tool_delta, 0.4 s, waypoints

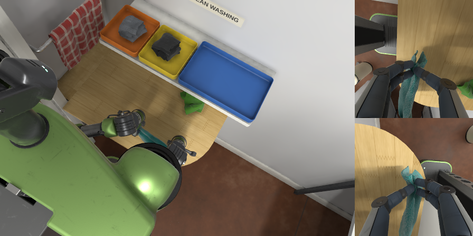R 117 1133 268, 0 100 -1, -34 -1 -94, 0, tips 0 -7 141, 12 10 144, -12 10 145. L -62 1132 379, 0 100 0, 47 0 88, 0, tips 0 8 141, 12 -8 144, -12 -8 144. Base. Camera 1284, 11 93 36, 99 -11 0

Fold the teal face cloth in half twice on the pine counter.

R500500504500500500499t500520489i500481491m500482491 L500500504500500498500t500480488i500517492m500517492 B500500500
